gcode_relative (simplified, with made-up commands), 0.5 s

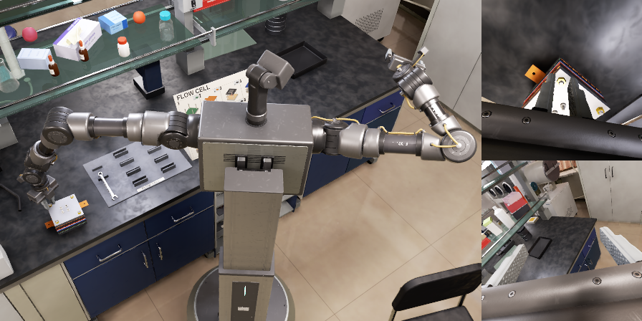R 404 -540 644, 93 -22 -29, -28 -94 -18, 110. L 85 806 87, 1 0 -100, 87 -49 0, 21. Base. Camera -1045 56 1710, 65 -1 -76, 3 -100 3

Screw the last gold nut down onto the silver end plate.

T2 G91 G1 X-0.8 Y-0.5 Z0.4 A-0.3 B0.0 C55.6 S20.5
